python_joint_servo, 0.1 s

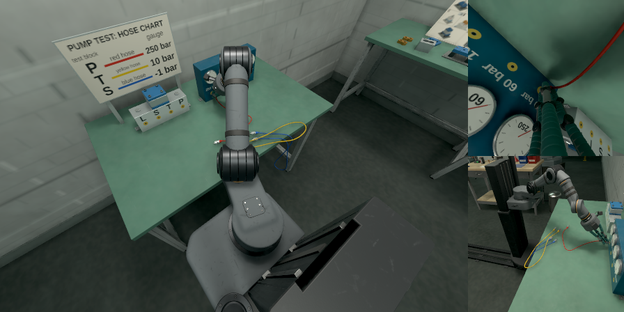R joints 19 17 52 84 61 27 -10, 747 -319 856, 65 -3 -76, -76 3 -65, 14. Torso joints 696. Base. Camera -8 125 1518, 45 -34 -83, -61 -79 0
arm.servo_j([0.332, 0.305, 0.909, 1.461, 1.058, 0.463, -0.170])
arm.gripper.move(0.014)
torso.move(0.696)
base.move(0.000, 0.000, 0.000)

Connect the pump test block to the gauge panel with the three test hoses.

arm.servo_j([0.333, 0.282, 0.935, 1.413, 1.045, 0.460, -0.135])
arm.gripper.move(0.000)
